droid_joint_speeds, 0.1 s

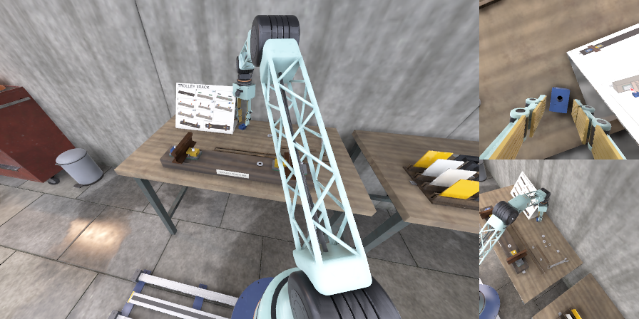R joints 11 53 60 0 67 50, 1007 -187 61, -1 0 -100, 87 50 -1, 56. Torso joints 10. Base. Head -20 42. Camera 59 182 597, 70 -25 -66, -34 -94 0

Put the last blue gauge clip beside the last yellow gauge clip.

[0.00, 0.03, 0.06, 0.00, -0.09, 0.00, 0.68, 0.000, 0.000, 0.000, 0.00, 0.00, 0.00]
